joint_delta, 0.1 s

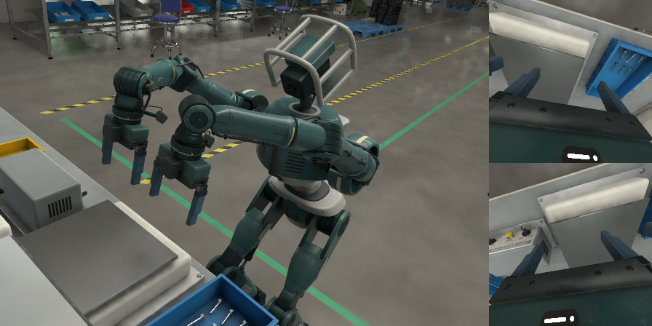R joints 126 11 -119 48 -55 89 -149, 605 -132 1074, 20 2 -98, 1 100 2, 110. L joints 124 2 -116 39 -55 90 -146, 605 57 1078, 20 -6 -98, 0 100 -6, 110. Torso joints 267. Camera 1054 577 1593, -69 -53 -50, -65 75 11

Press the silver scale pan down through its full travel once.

done
